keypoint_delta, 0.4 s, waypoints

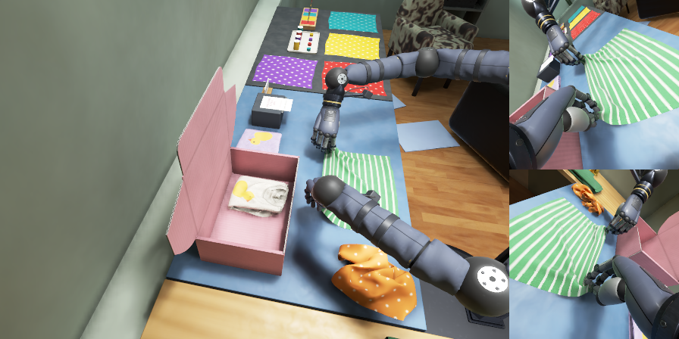R 244 742 789, 0 100 1, -27 1 -96, 0, tips 17 49 120, 29 54 124, 4 56 125, -12 51 122, -28 53 109. L 192 742 538, 0 100 0, -14 0 -99, 0, tips 17 -53 121, 22 -63 125, 5 -40 121, -12 -50 122, -27 -52 109. Base. Camera 1588, 0 73 68, 100 1 0

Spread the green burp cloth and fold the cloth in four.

R537468494486499503486499503t503523485i491484493m500489495r500499500l501499500 L536468492486499502486499502t504473482i498519492m500503498r500499500l500500500 B500500500
